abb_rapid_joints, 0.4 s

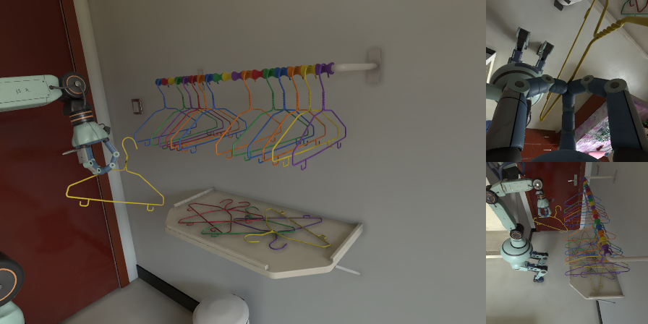R joints -5 -27 102 -13 88 93, 278 -34 253, 8 -20 -98, 1 -98 20, 1, tips 0 -8 133, 7 6 133, -6 6 133. Torso joints 92. Base. Camera -114 -880 490, 75 61 -27, 61 -79 -7
MoveAbsJ [-4.6,-27.2,102.1,-12.7,88.3,93.5], vmax, fine, tool0;
g_MoveTo 1.4;
Set_thumb [0.0,-8.3,132.8];
Set_index [6.8,6.2,133.2];
Set_middle [-6.2,6.0,133.5];
Set_torso [91.9];
Set_base [0.0,0.0,0.0];

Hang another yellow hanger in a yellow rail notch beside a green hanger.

MoveAbsJ [-5.0,-28.1,102.4,-13.0,88.6,96.3], vmax, fine, tool0;
g_MoveTo 0.0;
Set_thumb [0.0,-4.2,130.7];
Set_index [4.0,2.6,130.1];
Set_middle [-2.9,1.4,130.4];
Set_base [0.0,-0.1,0.0];
